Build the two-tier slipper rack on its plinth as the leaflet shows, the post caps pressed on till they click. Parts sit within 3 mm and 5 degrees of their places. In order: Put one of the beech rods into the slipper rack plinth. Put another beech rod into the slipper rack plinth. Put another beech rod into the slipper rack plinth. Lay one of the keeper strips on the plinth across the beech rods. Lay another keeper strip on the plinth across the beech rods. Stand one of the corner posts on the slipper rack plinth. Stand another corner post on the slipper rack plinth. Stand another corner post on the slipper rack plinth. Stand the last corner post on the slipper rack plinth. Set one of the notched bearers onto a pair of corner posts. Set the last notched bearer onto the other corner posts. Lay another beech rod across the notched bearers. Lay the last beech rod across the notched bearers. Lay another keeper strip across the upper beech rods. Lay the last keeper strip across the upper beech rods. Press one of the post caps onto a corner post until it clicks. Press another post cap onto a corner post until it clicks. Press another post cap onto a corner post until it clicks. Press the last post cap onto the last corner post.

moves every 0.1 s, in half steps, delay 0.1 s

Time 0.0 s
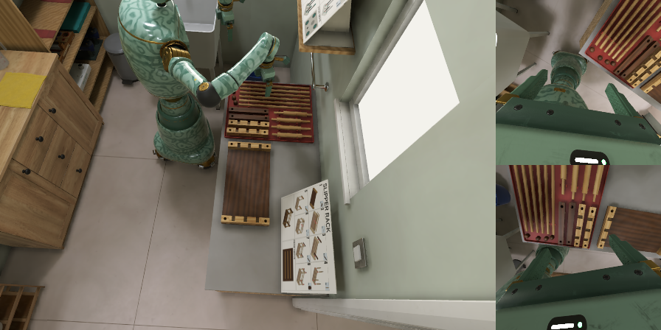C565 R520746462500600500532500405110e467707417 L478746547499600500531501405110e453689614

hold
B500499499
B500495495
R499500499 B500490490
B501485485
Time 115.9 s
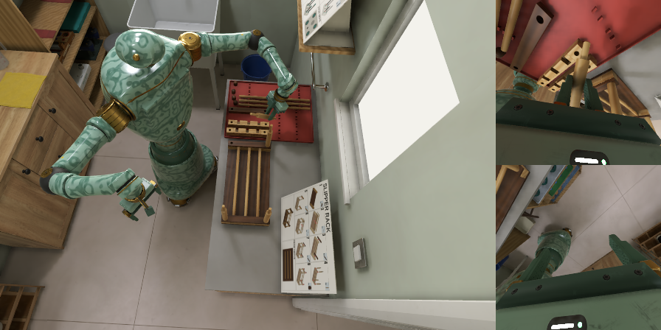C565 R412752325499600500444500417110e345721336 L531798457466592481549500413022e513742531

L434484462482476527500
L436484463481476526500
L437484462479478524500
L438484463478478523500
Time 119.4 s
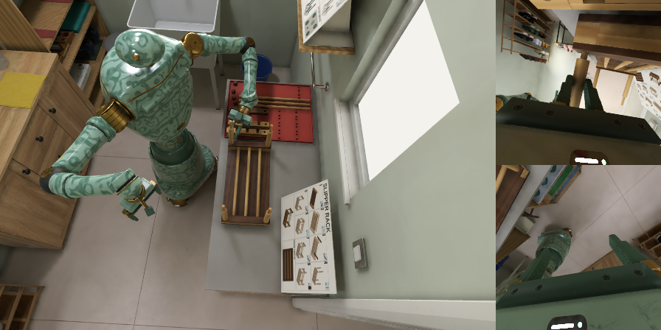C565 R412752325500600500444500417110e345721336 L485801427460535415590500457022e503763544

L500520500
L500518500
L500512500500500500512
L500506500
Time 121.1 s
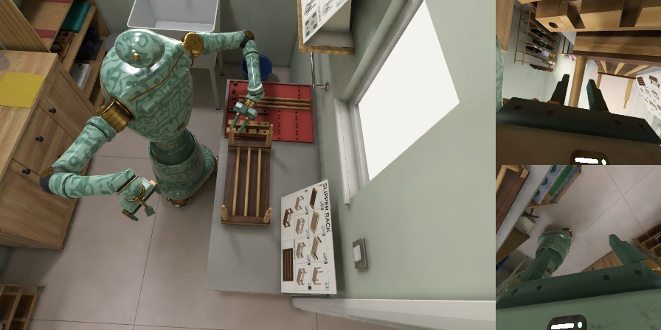C565 R412752325499600500444500417110e345721336 L490800438454546424585498447034e501758549

L517490517535534475500
L519488515533534471500
L519488515532534470500
L520486517529534467500
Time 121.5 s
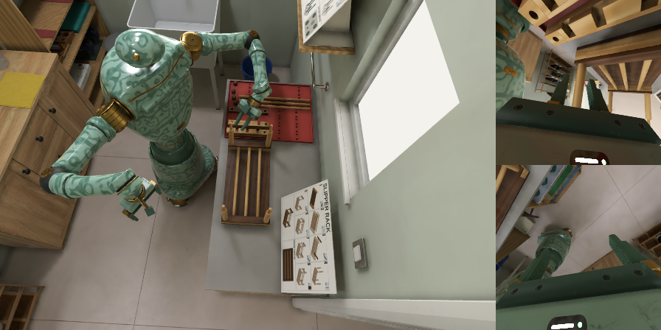C565 R412752325499600500444500417110e345721336 L494797441450571450570498428034e508751541

L522486515526534464500
L523486514523534461500
L523484514523534461500
L524482512520536461500
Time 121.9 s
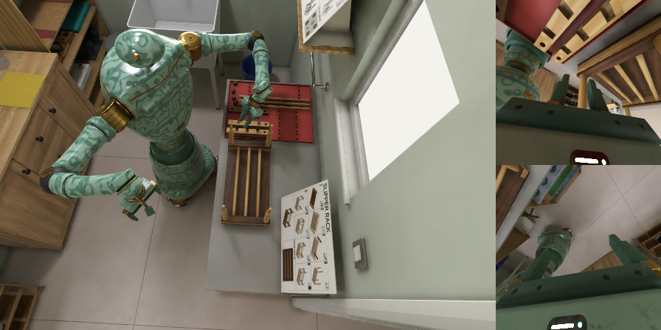C565 R412752325499600500444500417110e345721336 L499795445463590477549498413034e513744531

L524484512520536461500
L524484512518534461500
L526488511513532460500
L526508508509532459500
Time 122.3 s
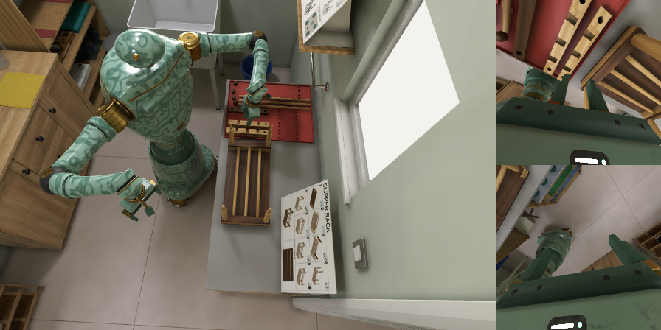C565 R412752325499600500444500417110e345721336 L505791447486599496525500403034e515737522

L524532507508532460500
L523552505505530463500
L521562504501526467500
L516560504501520476500
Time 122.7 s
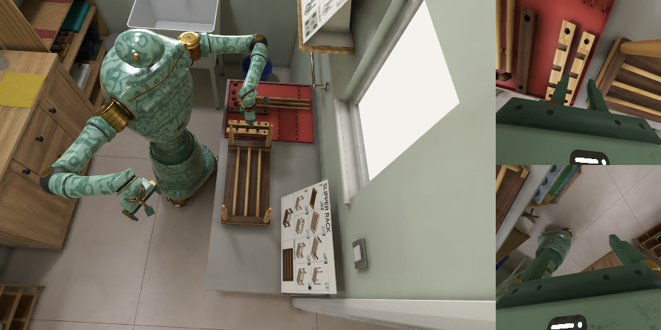C565 R412752325499600500444500417110e345721336 L510799449514599501502501400034e516738519

L510550504500514483500
L504538501
L501524501500502497500
hold
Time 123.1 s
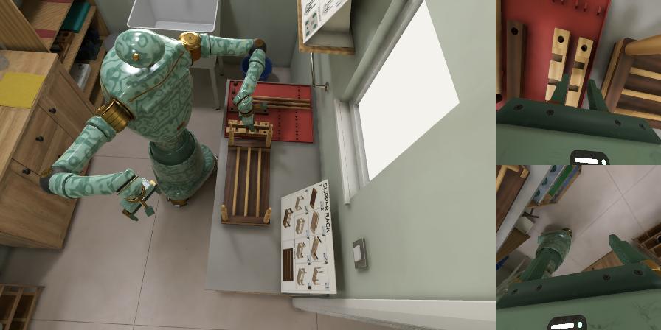C565 R412752325500600500444500417110e345721336 L512809449524597500494501400034e515745519

L500502500
hold
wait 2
L497518500
L497534500499498499500
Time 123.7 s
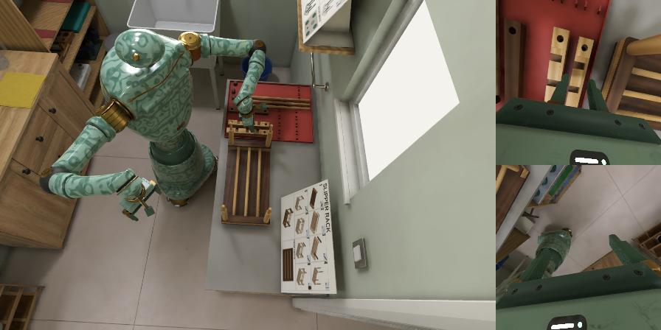C565 R412752325500600500444500417110e345721336 L512810449524597500494501400034e515746519

L500542500
L500540500
L500536500
L499530501
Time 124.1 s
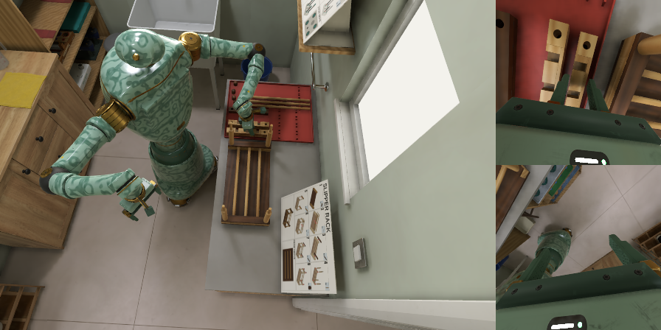C565 R412752325499600500444500417110e345721336 L512818449525597499495501400034e514751518

L499516501
hold
hold
L500498500500500500466
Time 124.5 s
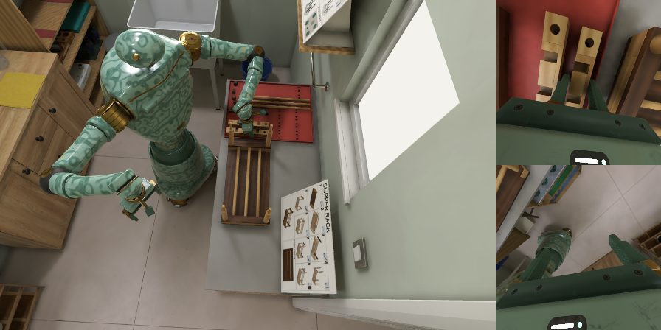C565 R412752325500600500444500417110e345721336 L512823449525597499494501400034e514753518

hold
hold
hold
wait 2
L500474500
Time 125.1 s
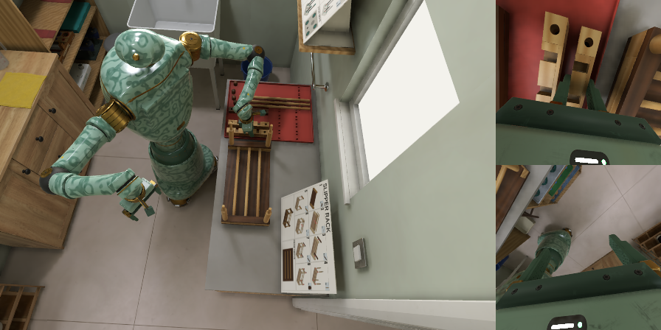C565 R412752325499600500444500417110e345721336 L512823449525597499494501400030e514753518

L500446500
L499418501
L499402501
L499392501
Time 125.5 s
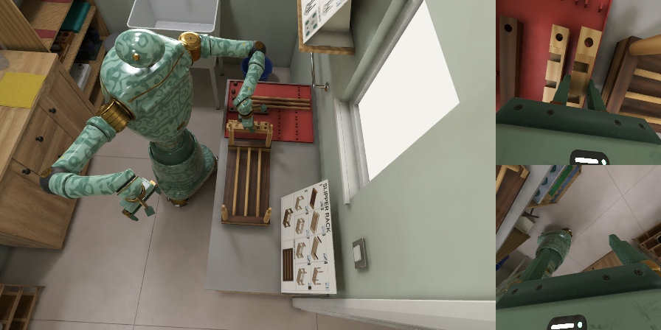C565 R412752325499600500444500417110e345721336 L512810449525597499494500400030e515748519

L499390501
L499390501
L499392501
L497390500
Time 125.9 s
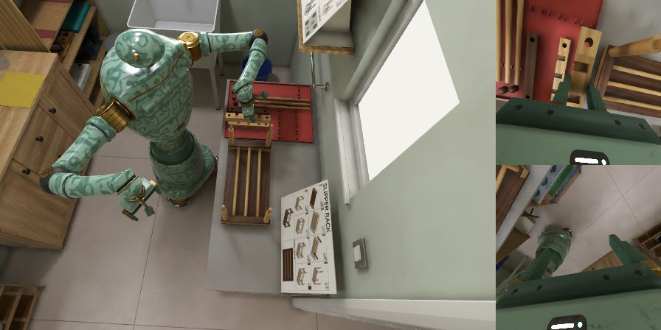C565 R412752325499600500444500417110e345721336 L512787449525597499494500400030e516733520

L497392500
L500398500
L500410500
L499438501500502500500
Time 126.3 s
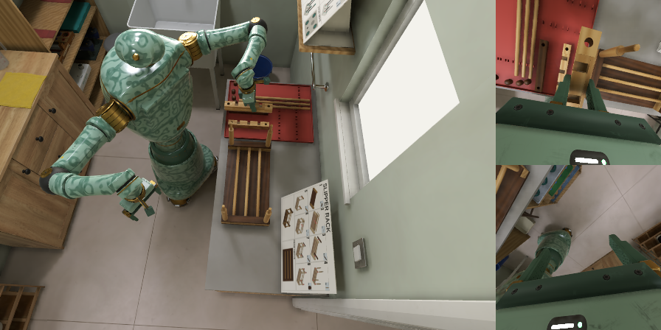C565 R412752325499600500444500417110e345721336 L512767449525597499495501400030e514719520

L499466501
L500486500
L500494500
hold
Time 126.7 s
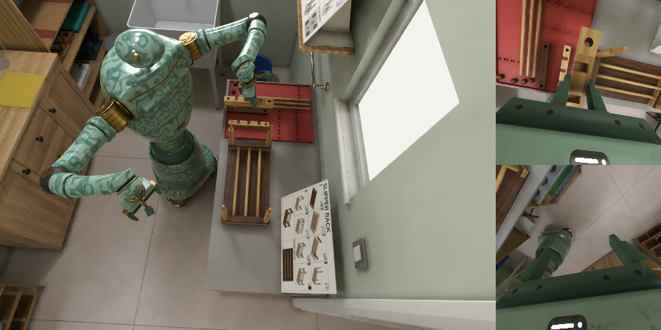C565 R412752325499600500444500417110e345721336 L512758449525597499494501400030e512713520

hold
hold
B501495502
B503486505
B506477509
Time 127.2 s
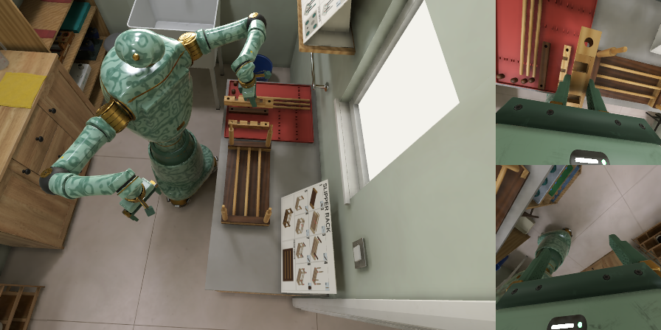C565 R412751324499600500445500417110e345721335 L512758449525597499494500400030e512713519

B509468513
B511459517
B513452519
B515445522
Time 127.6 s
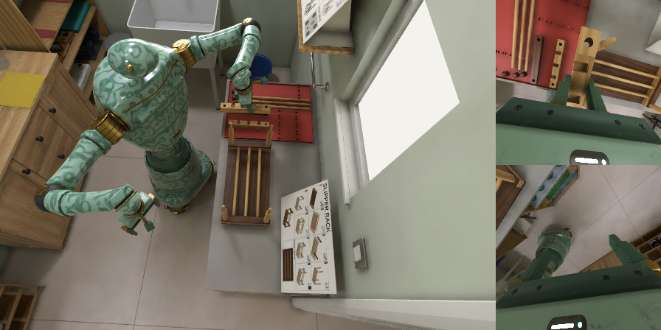C565 R413752310499600500448500414110e346721321 L507758439525597500498500400030e506713511

B517440524
B517438524
B518436525
B518436525
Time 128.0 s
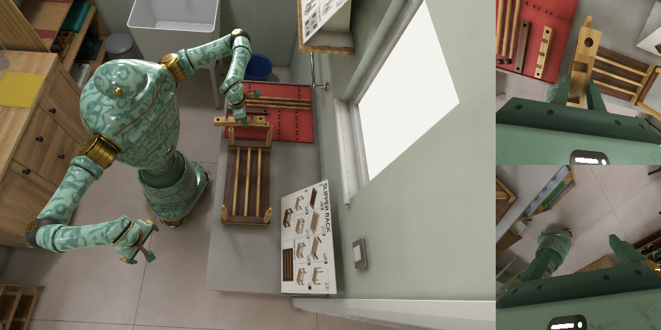C565 R416752287499600500454500411110e348721294 L501758421525597502505501400030e494713494

B518437525
B516440524
B515445522
B514450520
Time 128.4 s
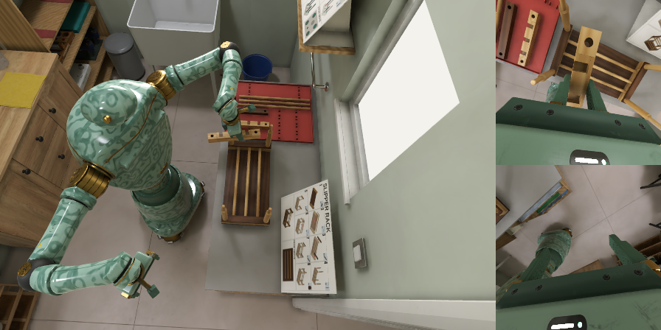C565 R421752263499600500461500408110e353721265 L496758404525597504513501401030e484713476

B511458516
B509466513
B507475510
B504485506
